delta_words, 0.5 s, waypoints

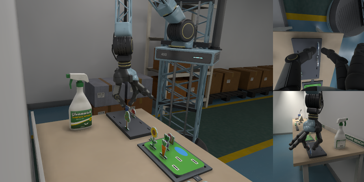R -31 331 951, 9 99 5, 87 -11 47, 14, tips 0 -20 176, 30 122 159, 0 18 178, -30 124 157. Camera 396, 1 27 96, 100 -5 0

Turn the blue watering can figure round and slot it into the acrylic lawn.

R down 16 away 1 close 9t500504500i500503497m500495500r500500500
